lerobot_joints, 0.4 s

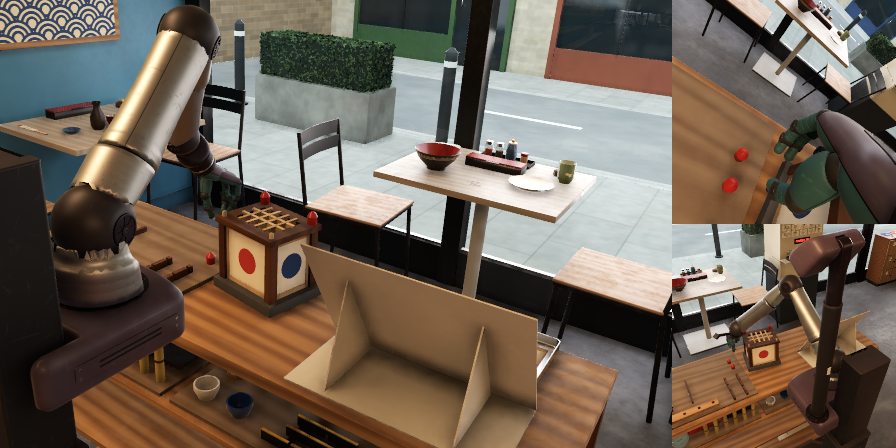R joints -13 48 27 92 -82 38 97, 589 263 993, 0 -1 -100, 100 -7 0, 29, tips 15 25 124, 24 69 125, 6 69 125, -10 40 66, -22 39 59. Torso joints 789. Base. Camera -459 -744 1580, 77 50 -39, 56 -83 5
{"j1.pos": -12.5, "j2.pos": 47.7, "j3.pos": 27.3, "j4.pos": 92.1, "j5.pos": -82.3, "j6.pos": 37.6, "j7.pos": 97.4, "grip.pos": 31, "thumb_x.pos": 15.4, "thumb_y.pos": 24.8, "thumb_z.pos": 123.8, "index_x.pos": 24.0, "index_y.pos": 69.2, "index_z.pos": 125.1, "middle_x.pos": 5.9, "middle_y.pos": 69.1, "middle_z.pos": 125.5, "ring_x.pos": -9.8, "ring_y.pos": 40.4, "ring_z.pos": 65.9, "little_x.pos": -21.5, "little_y.pos": 39.4, "little_z.pos": 59.3, "t1.pos": 788.5, "forward.pos": 0.0, "left.pos": 0.0, "turn_left.pos": 0.0}

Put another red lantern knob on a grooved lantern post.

{"j1.pos": -18.8, "j2.pos": 57.3, "j3.pos": 21.8, "j4.pos": 91.1, "j5.pos": -95.2, "j6.pos": 35.7, "j7.pos": 113.9, "grip.pos": 31, "thumb_x.pos": 15.5, "thumb_y.pos": 24.5, "thumb_z.pos": 123.8, "index_x.pos": 24.0, "index_y.pos": 69.4, "index_z.pos": 125.2, "middle_x.pos": 5.9, "middle_y.pos": 69.0, "middle_z.pos": 125.5, "ring_x.pos": -9.8, "ring_y.pos": 40.4, "ring_z.pos": 66.0, "little_x.pos": -21.3, "little_y.pos": 39.4, "little_z.pos": 59.6, "t1.pos": 788.1, "forward.pos": 0.0, "left.pos": 0.0, "turn_left.pos": 0.0}
